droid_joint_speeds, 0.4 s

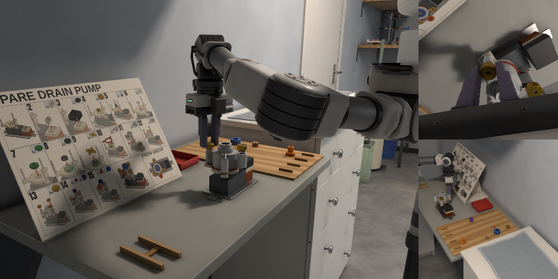R joints -59 97 74 117 77 101 159, 660 3 123, 1 0 -100, -62 -78 -1, 23. Torso joints 613. Base. Camera 419 858 363, 26 -93 -26, -96 -27 1

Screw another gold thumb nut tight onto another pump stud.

[0.00, -0.01, 0.00, 0.00, 0.00, 0.00, 0.07, 0.65, 0.000, 0.000, 0.000, 0.000]
